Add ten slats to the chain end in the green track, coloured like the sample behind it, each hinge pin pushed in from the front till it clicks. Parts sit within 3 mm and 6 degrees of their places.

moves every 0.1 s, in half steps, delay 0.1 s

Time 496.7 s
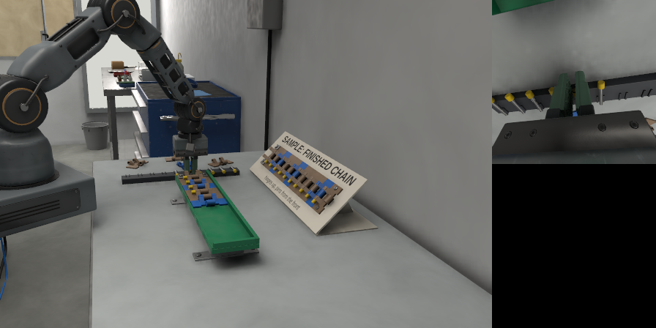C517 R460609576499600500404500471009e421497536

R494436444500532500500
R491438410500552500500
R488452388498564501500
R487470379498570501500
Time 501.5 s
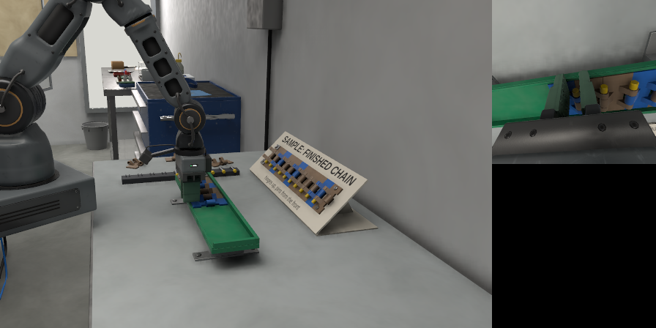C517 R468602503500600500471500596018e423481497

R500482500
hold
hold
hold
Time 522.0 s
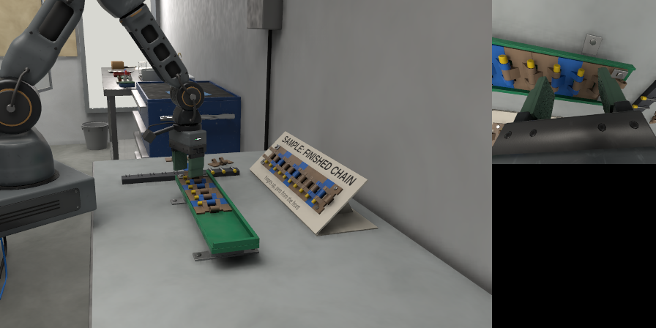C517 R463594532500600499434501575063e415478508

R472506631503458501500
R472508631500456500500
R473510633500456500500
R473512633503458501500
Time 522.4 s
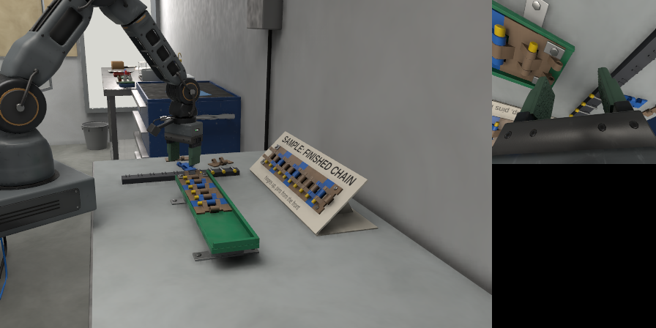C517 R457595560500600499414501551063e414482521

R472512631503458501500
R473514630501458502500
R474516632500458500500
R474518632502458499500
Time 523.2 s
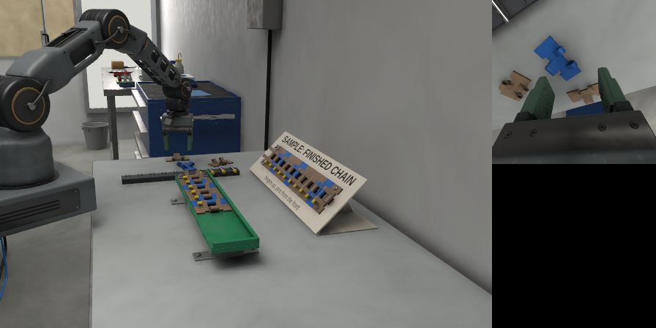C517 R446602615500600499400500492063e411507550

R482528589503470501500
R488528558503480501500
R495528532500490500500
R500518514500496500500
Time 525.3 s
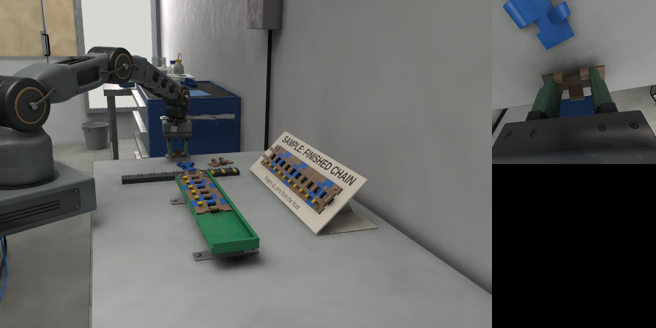C517 R443610631500600500402500479042e409530560

R531448391500562500500
R533460383498568501500
R533470380498570501500
R534474377498572501500
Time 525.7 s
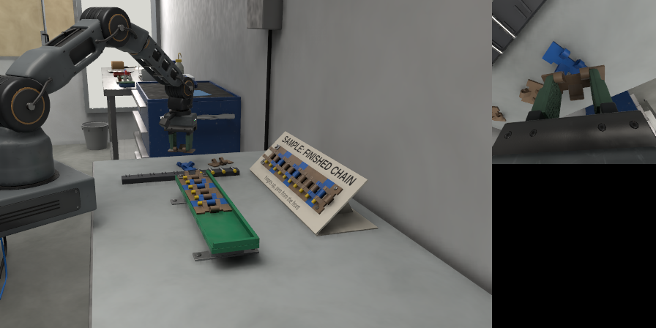C517 R450600608501600501403500524042e412505549

R536478376498572501500
R536480376498572501500
R536484376498574501500
R536486376498574501500
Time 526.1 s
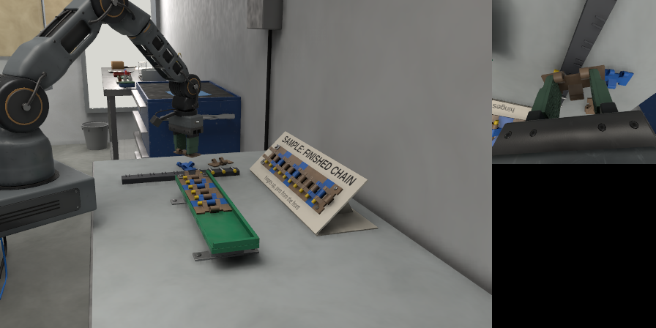C517 R457595581500600501429500570042e414491535

R536490376500572500500
R537492375499572498500
R537492375497574499500
R536492376498574501500
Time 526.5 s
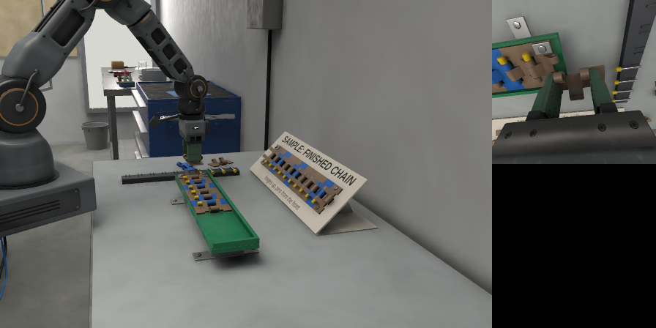C517 R464593555500600501475500597042e416483521

R536494376498574501500
R537496375498572501500
R537500375498572501500
R537500375499574498500
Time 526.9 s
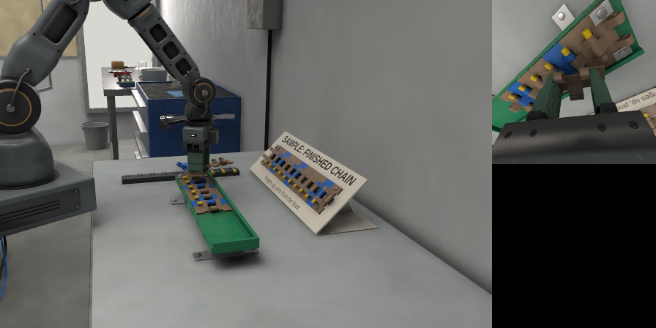C517 R471592529499600500528500596042e418480509

R537502375499574498500
R536504373498572501500
R537508375498572501500
R536512380497570499500
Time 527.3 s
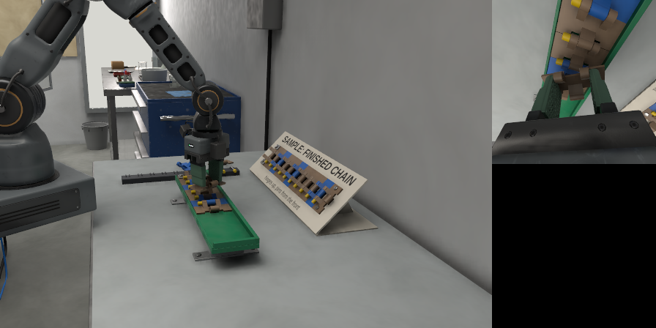C517 R479592502499600501573500568042e421480497

R532516395497560499500
R525520414500550500500
R519524445500532500500
R512524471499516498500
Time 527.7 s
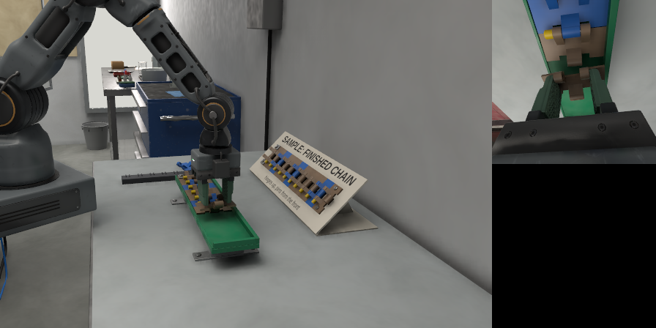C517 R484596482500600501595500532042e426483487

R505516489497506499500
hold
R500500500500500500500
hold
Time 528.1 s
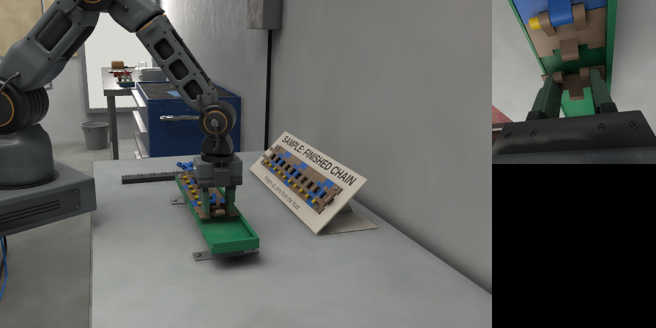C517 R485598480500600500596500528042e429486485

hold
R499506503
R501512504500502500500
R502512506
R504508507
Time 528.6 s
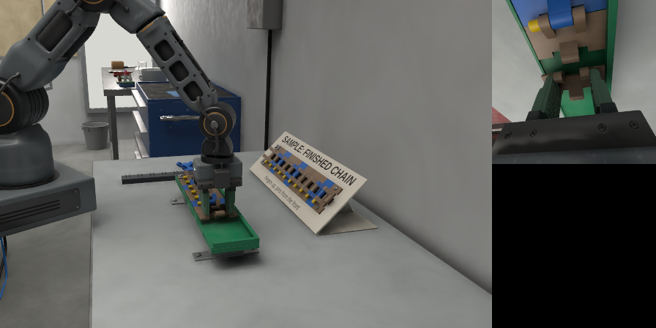C517 R485600480500600500596500528042e429486485

R501508509
R498508511
R497506514
R495504515
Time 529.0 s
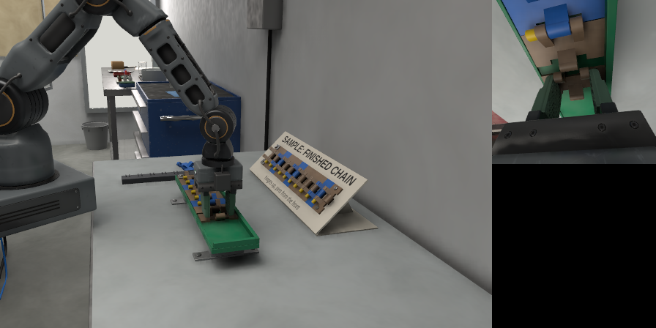C517 R485602482500600500596500528042e431487486

R496502512
R498500508
hold
hold
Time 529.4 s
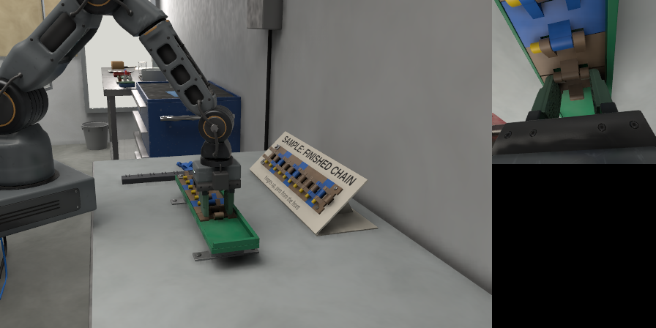C517 R484602484500600500596500528042e430487487

hold
R500502500500500500511
hold
hold
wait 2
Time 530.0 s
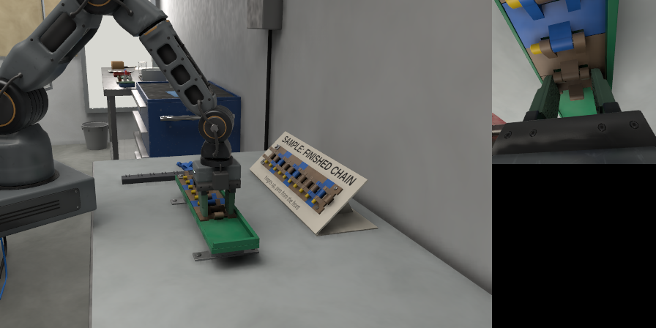C517 R484602484500600500596500528050e430487487

hold
R500488500
R500470500
R498462516500484500500
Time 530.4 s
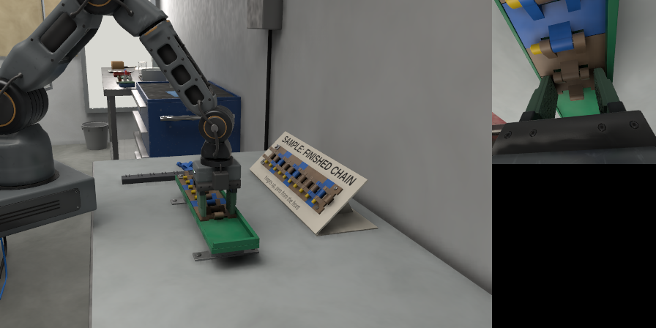C517 R484601484500600500596500528053e430487487

R493466543500458500500
R488476573501432502478
R485484594501412502500
R483488605500400500500
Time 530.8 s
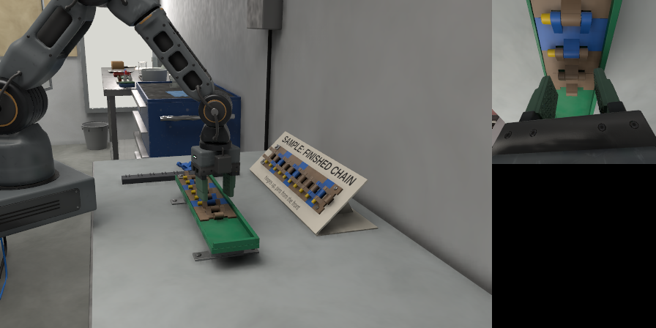C517 R483595493500600500585500553053e426483491

R482490608502398499500
R482494608503398501500
R481496606501396502500
R482498608500396500500
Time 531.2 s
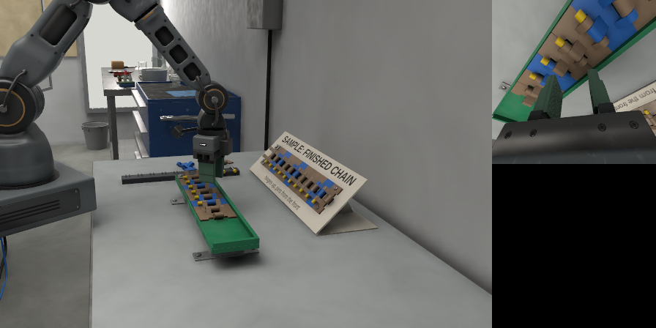C517 R479592515500600500526500597034e423481501

R482500608502398499500
R481504606501398502500
R481506606501396502500
R482510608503396501500
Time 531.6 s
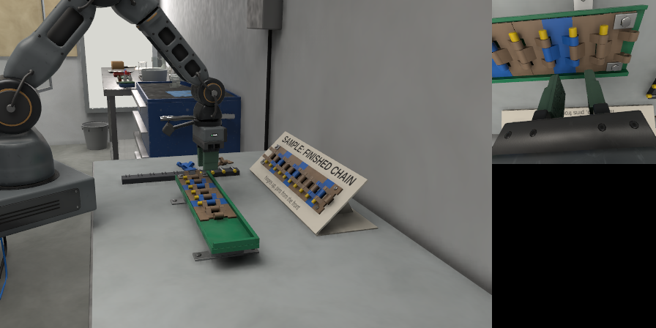C517 R475592538500600499452500588031e421483512

R482514608503398501500
R483518605500398500500
R483524605500398500500
R483534595502408499500
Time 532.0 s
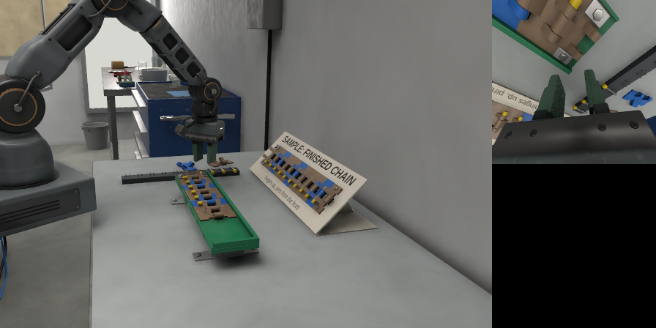C517 R472595561500600500405500530031e421489524

R487544578503426501500
R492546553501448502500
R496540527500472500500
R500526507502490499500
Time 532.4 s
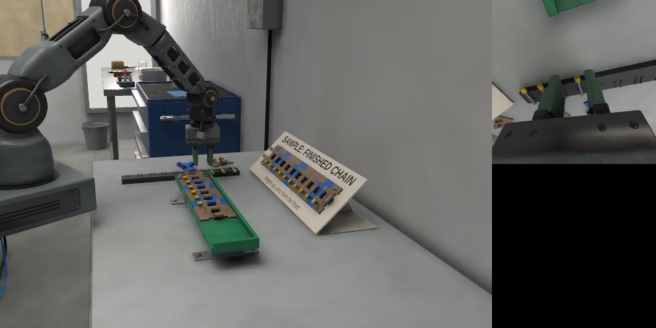C517 R469604578499600499403499475031e423498534

R500512500
hold
hold
hold
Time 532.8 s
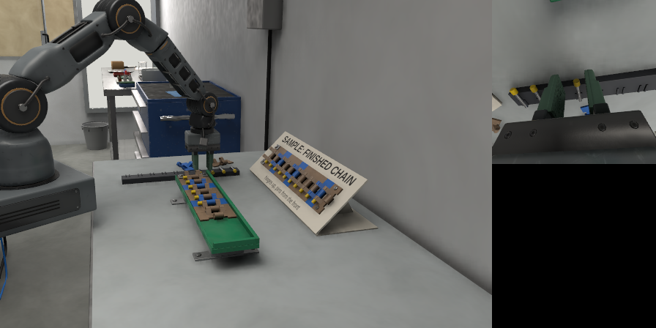C517 R469607579500600500405500470031e424500535

R499516498500502500493
R497532499500502500492
R498530501
R500516500500500500475
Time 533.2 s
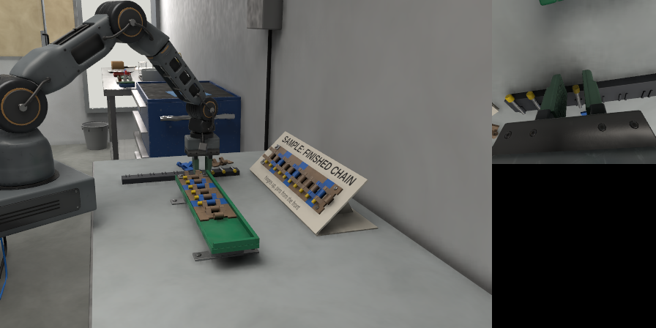C517 R468611579500600500404500471023e424502536

hold
hold
hold
R500498500
R500490500
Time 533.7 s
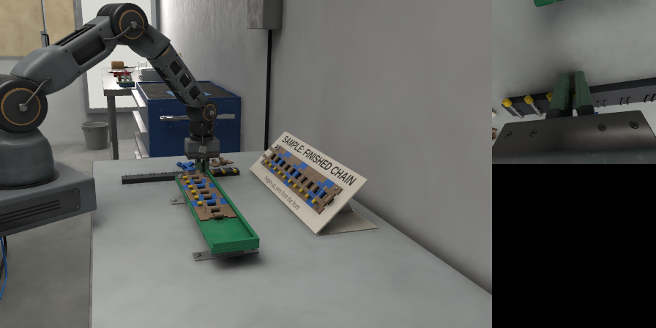C517 R468613579500600500404500471009e425503537

R499478498
R499458488500506500500
R497442471500514500500
R493434435500528500500
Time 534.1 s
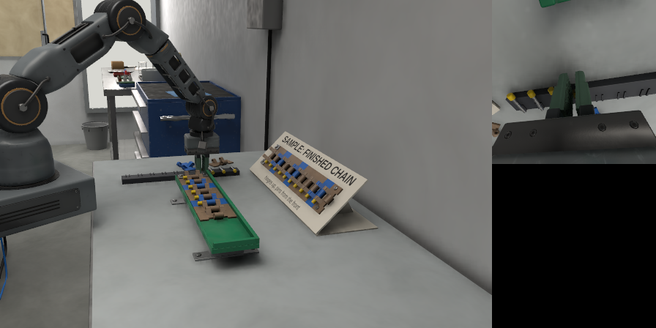C517 R468608578500600500404500473009e424500535

R488438402500544500500
R487454382500554500500
R487470372498560501500
R487484367498562501500
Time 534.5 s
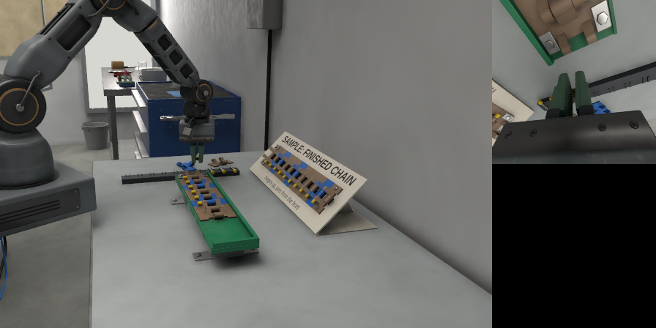C517 R466595559501600501400501501009e418486522

R486490366498562501500
R486496366498562501500
R487502367498562501500
R488508366498562501500
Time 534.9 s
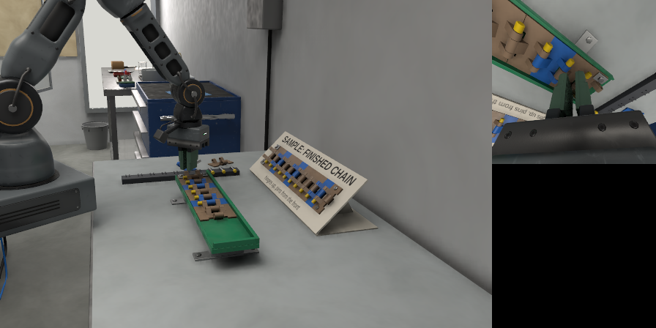C517 R463593531500600501411500545009e414478508

R487510365498562501500
R488514366497560499500
R489520371497560499500
R492526383497554499500
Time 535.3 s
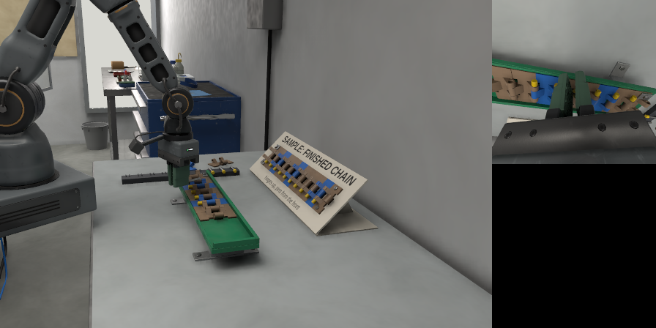C517 R460595503500600501439499579009e413475496

R496528400500546500500
R505528435500532500500
R514524467498518501500
R514516488
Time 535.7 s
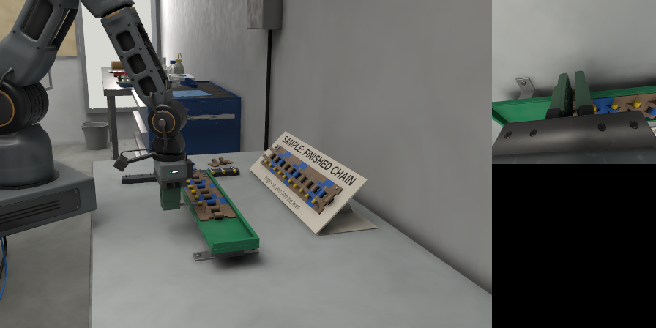C517 R459600483500600501469499595009e417477487

R511506498
R508500502
R509500503
R509500503
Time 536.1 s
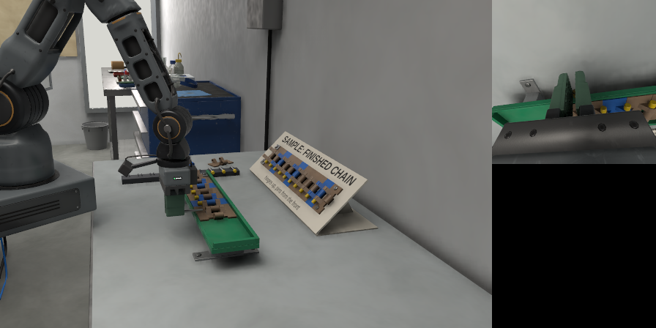C517 R462602482499600500471500596009e420479486

R508500502
R508500502
R509500503
hold
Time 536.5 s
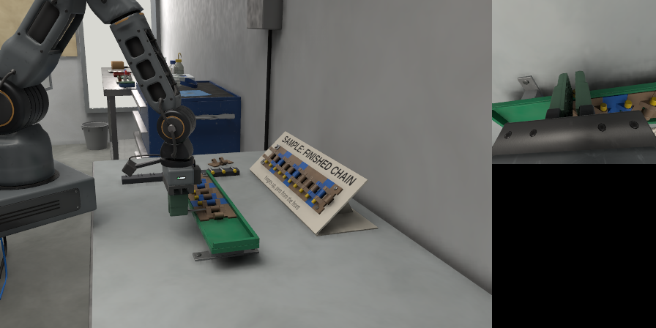C517 R464602482499600500471500596009e421479486

hold
hold
R508500502
R515500505
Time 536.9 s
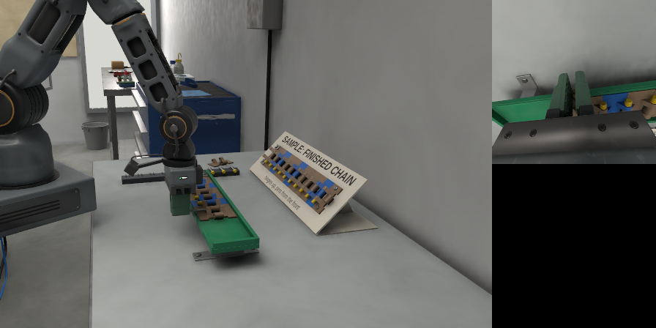C517 R465602483499600500471500596009e421480486

R523500506
R529500507
R530500509
R533500510
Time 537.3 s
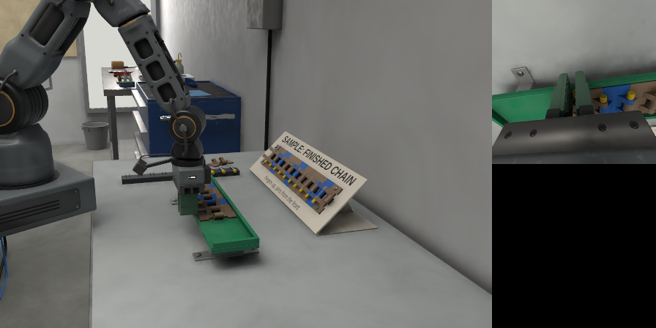C517 R469602484499600500471500596009e423481487

R534500508
R530500509
R520500506
R514500503499500496500
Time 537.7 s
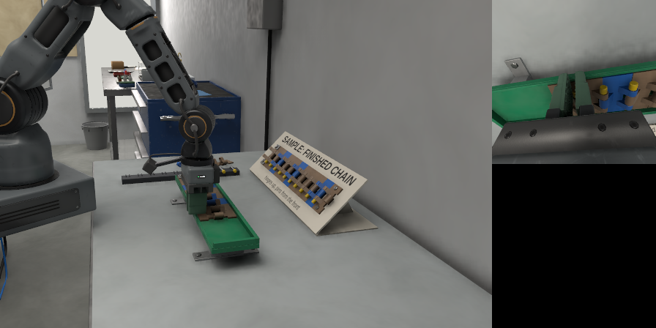C517 R473602485498600500472499596009e426483488

R514500503
hold
R508500502
R502500499502500496510
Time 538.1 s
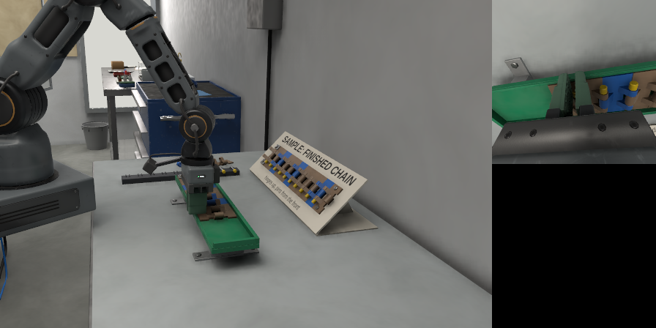C517 R473602485498600500472500596009e426483488

R502500499501500497509
hold
hold
R500494500502500499515
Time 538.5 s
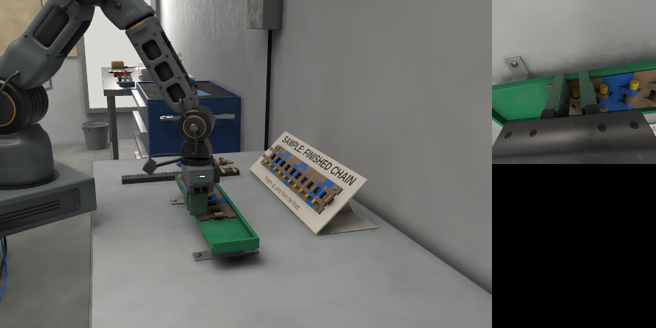C517 R474602485499600500472500596018e426483488

R500466500
R499440498
R497452499
hold
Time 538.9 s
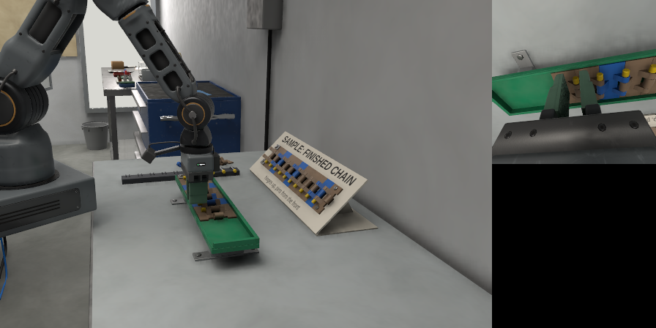C517 R473594485500600500472500596023e421479488

hold
hold
hold
hold
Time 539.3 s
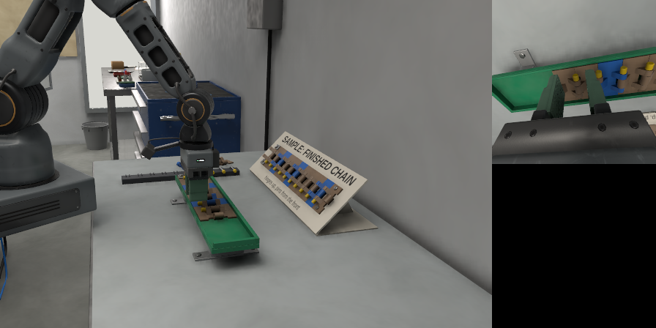C517 R473593485500600500472500596032e419478488

hold
B504500501
B514500504
B529500508
B543500512
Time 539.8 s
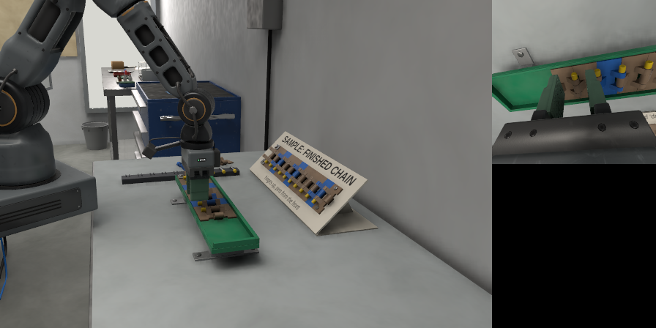C517 R474593487500600501471499596032e421478490

B553501516
B558501518
B559501517
B555501513
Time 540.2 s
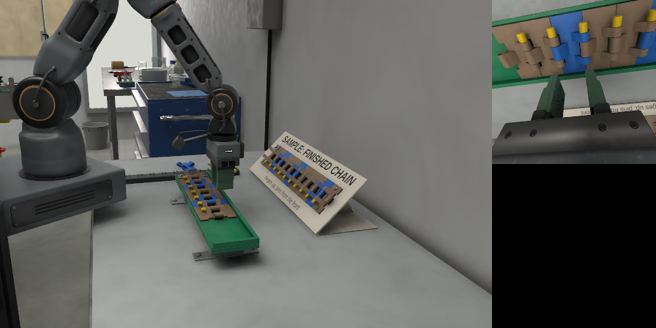C517 R489593507500600501467499594032e435478508

B546501512
R499498498 B534500509
B519500504
hold
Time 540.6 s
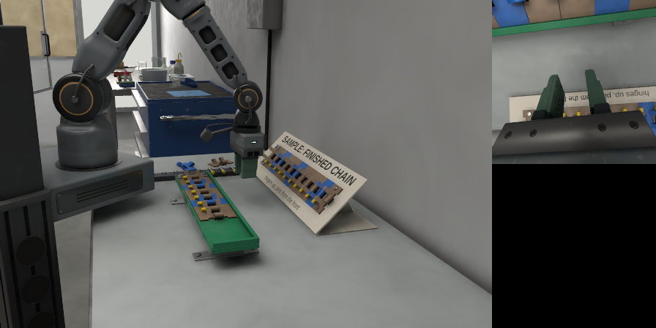C517 R501594527500600500464500593032e447478525

hold
hold
hold
hold
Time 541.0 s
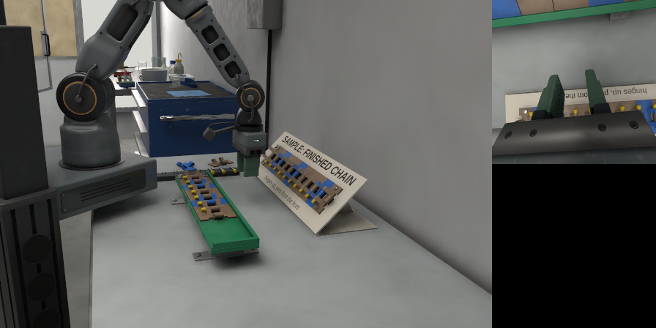C517 R502593528500600500464500593032e448478526

hold
R497492517500506500530
R492486539500514500500
R483492576500528500500
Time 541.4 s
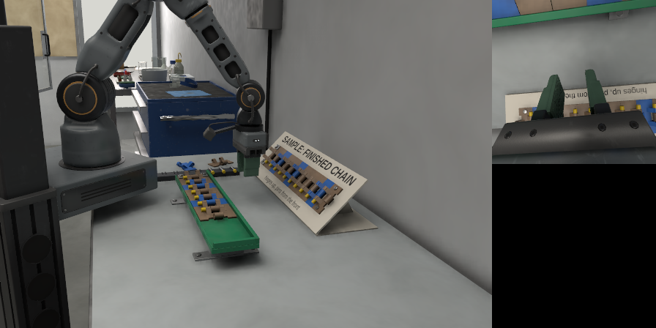C517 R502593529500600500465499594032e447478527

R475502607500540500500
R472512624500546500500
R469516628500546500500
R469518628500548500500
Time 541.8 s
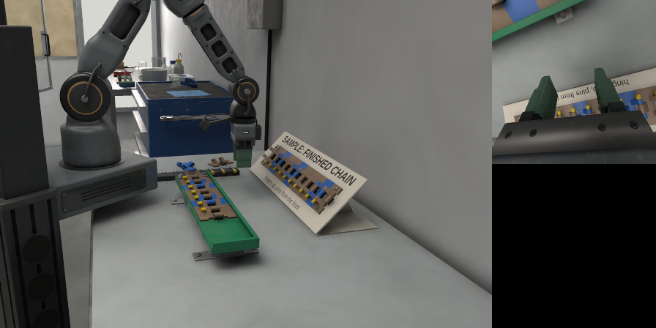C517 R497593549500600500491500600058e445477535

R471520630500548500500
R471520630502548499500
R471522630503548501500
R471524630501548502500
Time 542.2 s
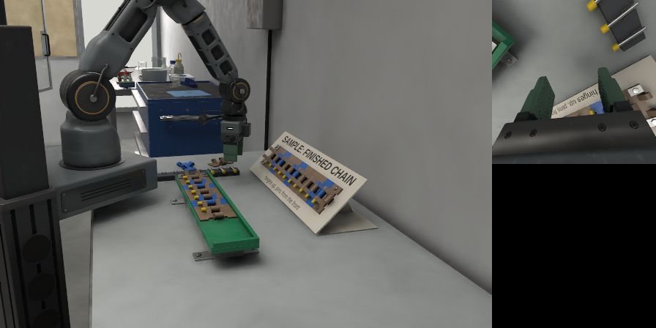C517 R491597576500600500525500597062e445481549

R471526630500548500500
R471528627502548499500
R471528622502546499500
R475528607500540500500
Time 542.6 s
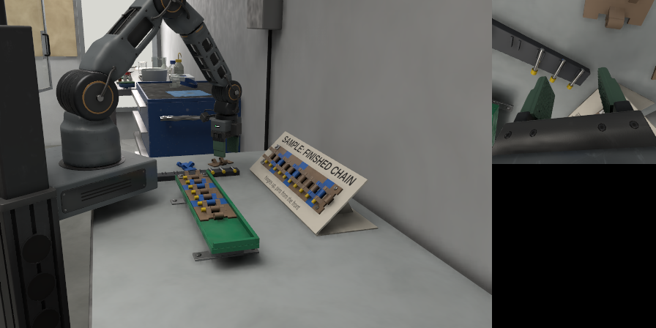C517 R485602603500600500557500582062e445489564

R480526590501532502500
R488524561503522501500
R493522536502514499500
R495514515
